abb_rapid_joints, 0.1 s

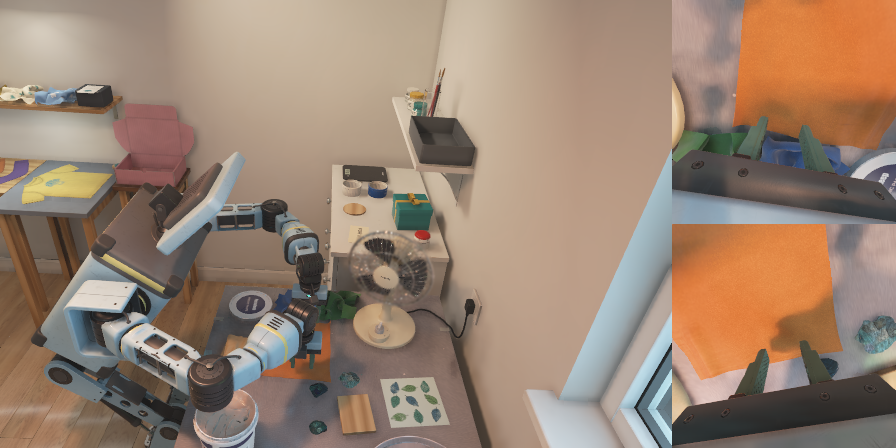R joints 125 35 -91 95 -89 84 -31, 562 -150 38, 2 8 -100, 100 0 2, 44. L joints 126 19 -92 85 -88 84 -24, 566 47 38, 1 -8 -100, -100 1 -1, 44. Torso joints 266. Base. Camera 631 -1145 1129, 0 86 -52, 100 3 6
T_ROB_R: MoveAbsJ [125.4,34.8,-90.7,94.6,-88.8,84.4,-30.6], vmax, fine, tool0;
T_ROB_R: g_MoveTo 43.6;
T_ROB_L: MoveAbsJ [126.1,19.1,-91.8,85.3,-88.3,83.8,-24.3], vmax, fine, tool0;
T_ROB_L: g_MoveTo 44.2;
Set_torso [266.0];
Set_base [0.0,0.0,0.0];

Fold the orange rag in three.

T_ROB_R: MoveAbsJ [124.9,34.2,-91.1,93.6,-88.9,84.7,-31.0], vmax, fine, tool0;
T_ROB_L: MoveAbsJ [125.6,18.9,-92.1,85.1,-88.5,83.6,-24.3], vmax, fine, tool0;
Set_base [-0.1,0.0,0.0];
